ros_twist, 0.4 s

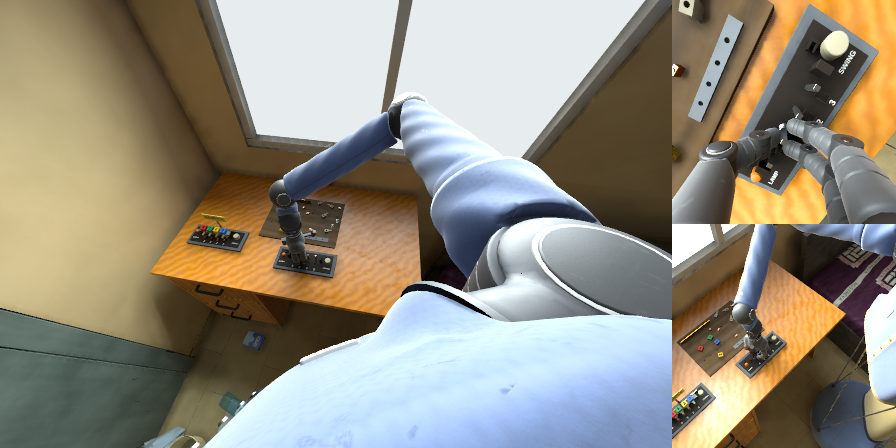R 611 -141 804, 0 0 -100, -97 25 0, 3, tips 0 -15 176, 15 13 179, -15 9 177. Base. Head -30 53. Camera 122 -43 1665, 52 -30 -80, -50 -87 0

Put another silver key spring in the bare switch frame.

twist: {linear: {x: 0.000, y: 0.000, z: 0.000}, angular: {x: 0.00, y: 0.00, z: 0.00}}
gripper: {position: 0.007}
thumb: {thumb_x: 0.000, thumb_y: -0.011, thumb_z: 0.002}
index: {index_x: 0.000, index_y: 0.013, index_z: 0.003}
middle: {middle_x: 0.000, middle_y: 0.004, middle_z: 0.000}
cmd_vel: {linear: {x: 0.000, y: 0.000}, angular: {z: 0.000}}
head: {pan: 0.00, tilt: 0.00}
